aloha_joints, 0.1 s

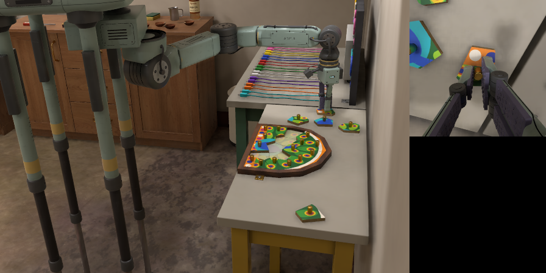R joints -54 92 89 73 -92 -91 -25, 818 184 31, 1 0 -100, -10 99 0, 10. Torso joints 616. Base. Camera 447 -1404 707, -4 90 -44, 100 2 -5
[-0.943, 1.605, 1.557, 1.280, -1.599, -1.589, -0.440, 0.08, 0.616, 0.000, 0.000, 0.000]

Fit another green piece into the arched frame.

[-0.946, 1.613, 1.548, 1.285, -1.604, -1.599, -0.442, 0.00, 0.616, 0.000, 0.000, 0.000]
